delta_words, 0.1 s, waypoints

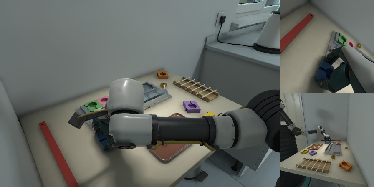R -96 403 390, 0 100 0, -56 0 83, 45, tips 15 16 124, 23 76 125, 6 76 126, -10 40 64, -21 39 57. Base. Camera 425, 1 53 85, 100 -2 0

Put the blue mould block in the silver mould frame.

R up 18 ccw 6 close 14t501517497i499490498m500490497r500500497l501500497 B500500501
